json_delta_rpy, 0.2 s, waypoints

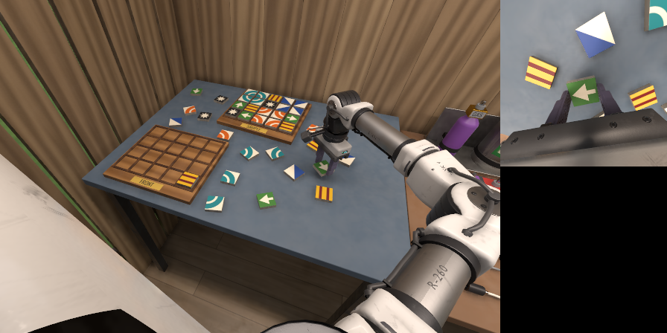R 825 148 45, 1 0 -100, 54 84 1, 49. Base. Head 34 46. Camera 237 44 604, 58 39 -72, 55 -83 0

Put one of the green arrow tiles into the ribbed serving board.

{"arm": {"position": {"x": -18.4, "y": 29.8, "z": 19.0}, "rotation": {"roll": -0.3, "pitch": 0.4, "yaw": 5.0}, "grip": 0.36}}
